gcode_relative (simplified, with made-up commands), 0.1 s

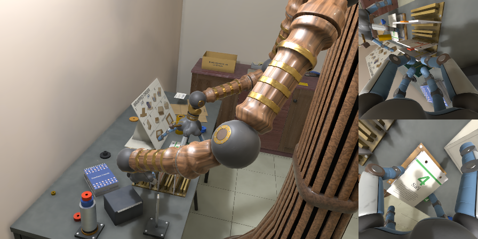R 496 -195 60, 16 -1 -99, 1 -100 1, 101, tips 0 -60 179, 129 0 170, 0 60 179, -130 0 170. L 572 123 126, 0 -74 -67, -71 47 -53, 26, tips 0 23 179, 23 0 179, 0 -23 179, -23 0 179. Base. Camera 263 1052 878, 19 -87 -46, -97 -25 7

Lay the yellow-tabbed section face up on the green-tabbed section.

T1 G91 G1 X0.4 Y-0.2 Z-0.1 A0.0 B0.6 C0.0 S86.1
T2 G91 G1 X0.2 Y-1.0 Z-1.1 A0.0 B0.0 C0.0 S26.3
